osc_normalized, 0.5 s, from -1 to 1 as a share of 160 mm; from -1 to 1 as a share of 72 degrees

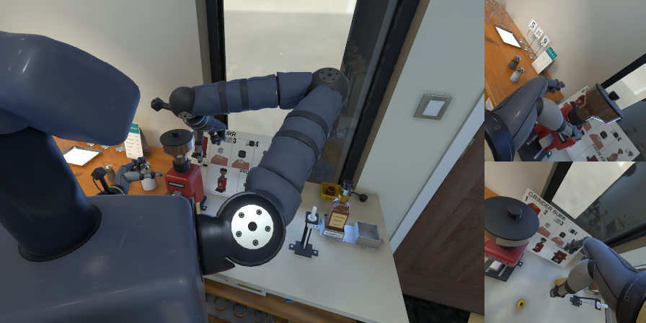R 457 -199 359, 0 0 -100, 82 -57 0, 90, tips 15 -6 124, 24 99 126, 6 99 125, -10 40 66, -21 39 60. L 519 1 277, 52 -84 -14, -85 -53 2, 96, tips 15 13 123, 21 -105 124, 4 -107 126, -13 -107 121, -28 -104 102. Base. Camera -162 -162 763, 78 -18 -59, -23 -97 0

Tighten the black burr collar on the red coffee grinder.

[0.000, 0.000, 0.000, 0.000, 0.000, 0.000, -0.87, 0.000, 0.000, 0.000, 0.000, 0.000, 0.000, 0.000, 0.000, 0.000, 0.000, 0.000, 0.000, 0.000, 0.000, 0.000, -0.035, 0.072, 0.023, 0.014, 0.004, 0.004, -1.00, 0.000, 0.000, 0.000, 0.000, 0.000, 0.000, 0.000, 0.000, 0.000, 0.000, 0.000, 0.000, 0.000, 0.000, 0.000, 0.000, 0.000, 0.000]
